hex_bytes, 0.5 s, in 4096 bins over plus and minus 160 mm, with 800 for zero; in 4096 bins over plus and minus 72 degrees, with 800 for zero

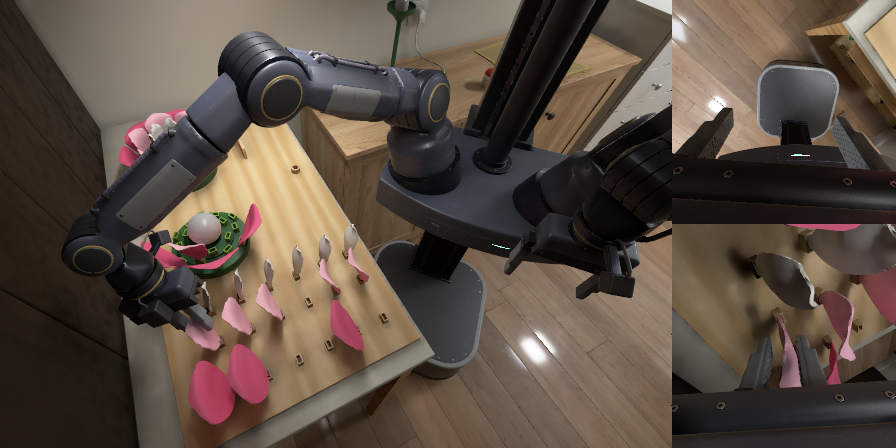R -234 590 209, 37 91 -18, 92 -33 20, 24. L 345 481 250, 0 100 0, -92 0 38, 100. Base. Camera 684, 1 80 59, 100 -2 0

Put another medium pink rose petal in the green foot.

803802806800800800D6C800800800800800800174800800800
